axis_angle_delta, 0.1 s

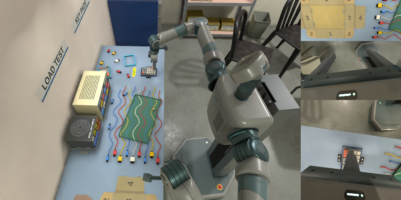R 386 -602 43, 0 0 -100, 16 99 0, 0. L 432 334 272, 0 0 -100, 0 -100 0, 128. Base. Camera 512 476 1119, -5 -58 -81, -99 10 -1

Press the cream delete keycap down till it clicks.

right position: 0.5 4.1 1.6; rotation: 0.03 -0.06 -1.00 7.1; gripper: 2.4
left position: -0.2 0.1 0.1; rotation: -0.79 -0.59 0.19 0.2
base: 0.0 0.0 0.0
